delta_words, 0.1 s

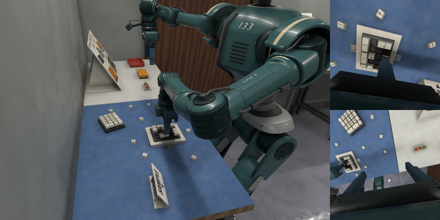R -63 293 976, 0 100 0, -24 0 97, 110. L 20 494 696, 0 100 1, 26 1 -97, 0. Base. Camera 540, 1 50 87, 100 -3 0

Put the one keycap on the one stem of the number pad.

R left 1 down 1 tipaway 0 L down 11 tipaway 0 B500500500
